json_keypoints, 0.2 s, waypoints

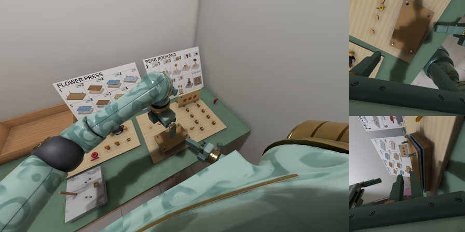R 304 -215 900, 91 40 -14, -13 -3 -99, 15. L 369 -115 1024, 0 0 -100, -97 -26 0, 110. Base. Camera 109 -35 1441, 54 -28 -79, -46 -89 0
{"right": {"points": [195.3, -263.2, 916.8, 306.5, -214.6, 918.0, 301.7, -215.8, 882.8]}, "left": {"points": [368.3, -115.3, 1144.1, 306.0, -131.9, 1023.8, 431.6, -98.2, 1024.4]}, "base": [0.0, 0.0, 0.000]}

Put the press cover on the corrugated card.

{"right": {"points": [217.8, -284.0, 956.8, 330.6, -237.3, 950.6, 319.5, -239.2, 906.0]}, "left": {"points": [368.5, -115.3, 1144.1, 306.2, -131.9, 1023.8, 431.8, -98.2, 1024.4]}, "base": [0.1, 0.0, 0.000]}
